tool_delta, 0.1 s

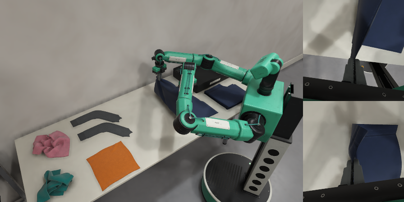R 35 976 1411, 1 100 -1, 75 0 66, 3. L 203 890 1088, 0 100 0, 86 0 51, 2. Base. Camera 2039, -2 65 76, 100 3 0

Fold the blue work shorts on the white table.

R500502500500500500503 L501501500500500500502 B500500500
